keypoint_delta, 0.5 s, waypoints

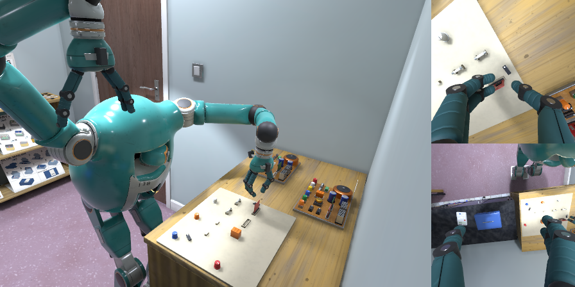R -241 176 542, 0 100 0, 61 0 79, 126, tips 0 -75 146, 12 74 147, -12 74 147. L 185 541 829, -2 100 2, 92 1 39, 27, tips 0 23 145, 12 -22 147, -12 -21 147. Base. Camera 624, 2 40 92, 100 -5 0

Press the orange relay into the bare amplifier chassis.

R500500500500501500500500500 L411517342485499513525500479t500500500i500500500m500500500 B500500500
